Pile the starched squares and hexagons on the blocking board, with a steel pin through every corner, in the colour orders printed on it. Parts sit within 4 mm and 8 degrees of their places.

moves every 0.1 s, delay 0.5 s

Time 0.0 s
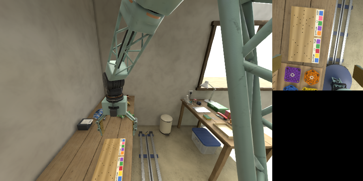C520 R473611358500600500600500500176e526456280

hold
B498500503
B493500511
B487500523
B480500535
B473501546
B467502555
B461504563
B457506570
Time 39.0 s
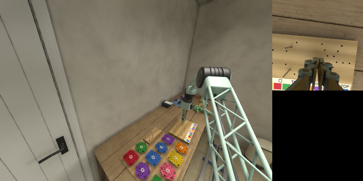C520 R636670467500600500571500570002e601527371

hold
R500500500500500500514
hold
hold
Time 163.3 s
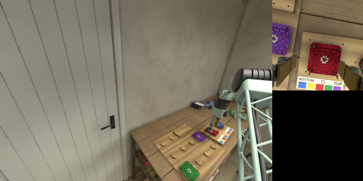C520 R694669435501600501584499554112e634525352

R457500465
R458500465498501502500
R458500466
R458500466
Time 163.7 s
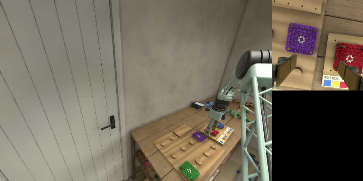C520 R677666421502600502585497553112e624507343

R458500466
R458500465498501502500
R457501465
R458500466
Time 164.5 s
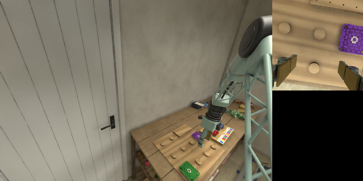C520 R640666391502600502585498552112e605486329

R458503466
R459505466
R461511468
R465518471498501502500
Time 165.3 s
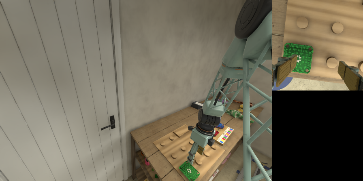C520 R605667361501600502586498551112e586473319

hold
R500500501
hold
hold
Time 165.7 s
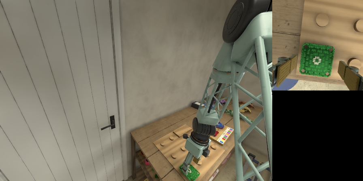C520 R594676352501600501587499550112e584477326

R500507501
R500514500
R500516500
R500511500
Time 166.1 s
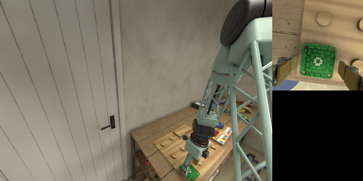C520 R593678352500600500587500550112e585478327

R500505500
hold
hold
R500500500
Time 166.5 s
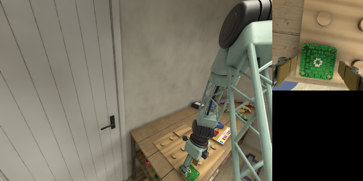C520 R593680352500600500587500550112e586480330

R500500500500500500481
hold
R500500500
hold
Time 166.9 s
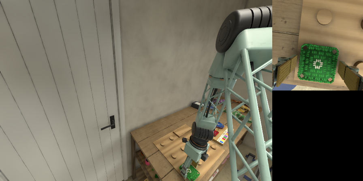C520 R593683352500600500587500550112e587483333

hold
hold
R501498500500500500493
R501487501500500500504
R504473503
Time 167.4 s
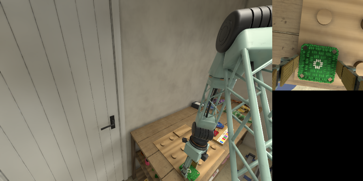C520 R593683352500600500587500550099e587482333

R513465511500499500500
R524465520
R533473527
R539481531
R542489535
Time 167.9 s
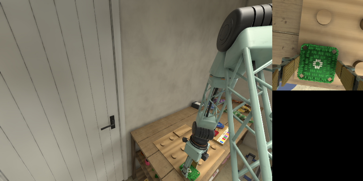C520 R594681352500600500587500550098e586481331

R543493535
R544497535501499498500
R543499535
R543501535
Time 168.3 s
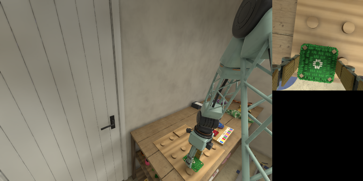C520 R602667360499600500586501551098e586473319

R543501535
R543501536
R542501535501499498500
R543501535
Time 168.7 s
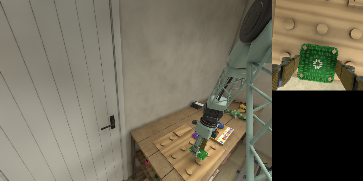C520 R620663374498600499586502551098e595477322

R544501535502499498500
R543501535
R543501535
R542502535
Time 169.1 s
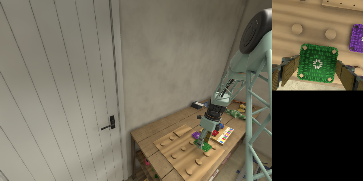C520 R638663389498600499586502552098e604485328

R542502535
R543502535502499498500
R543501535
R543501535
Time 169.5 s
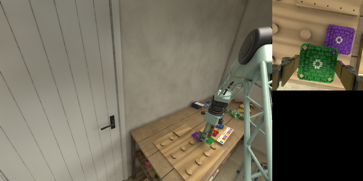C520 R656663404498600498585502553098e613494335

R542503535
R540505534
R537506531502499498500
R528509523
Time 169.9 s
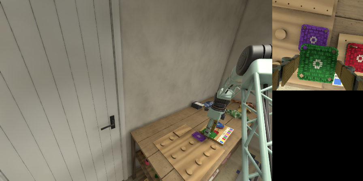C520 R674663419498600498585502553098e623506343

R519511516
R509508508
hold
R499500500
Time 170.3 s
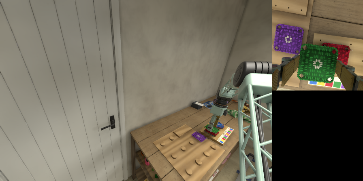C520 R691664433498600498584502554098e632522350

hold
R500502500
R500507500
R500514500
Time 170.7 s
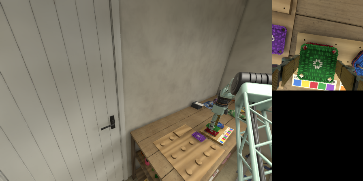C520 R700667440499600499584501554098e637532354

R500523501
R500527501
R500522500
R500514499
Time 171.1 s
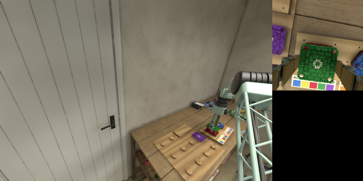C520 R700667441500600500584500554098e637531354

R500506500
hold
hold
hold
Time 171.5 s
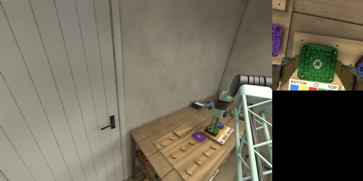C520 R700676441500600500584500554098e638536356

R500500500500500500514
hold
hold
hold
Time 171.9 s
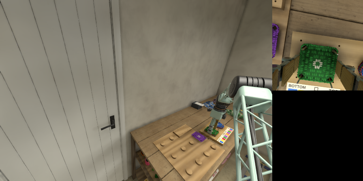C520 R700679441500600500584500554098e639537357

hold
hold
R500498500
R500485500
R496471498
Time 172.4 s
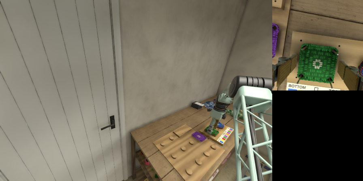C520 R700679441500600500584500554112e639537357

R480469493500501500500
R463477488
R452487485499501500500
R450492483499502501500
R449499483
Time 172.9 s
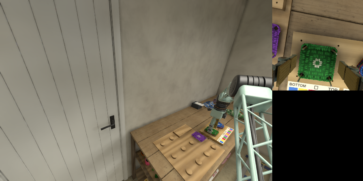C520 R700675441500600500584499554112e638536356

R450502483
R453510484498501501500
R459519486498502501500
R472526491
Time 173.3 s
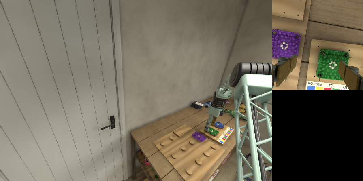C520 R684667435501600501585498553112e629521352

R486525495
R496516498
hold
hold
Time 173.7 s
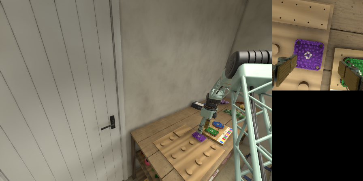C520 R664669428502600501586498551112e618509349

R500500500500500501500
R500501500
R501504500
R501511500
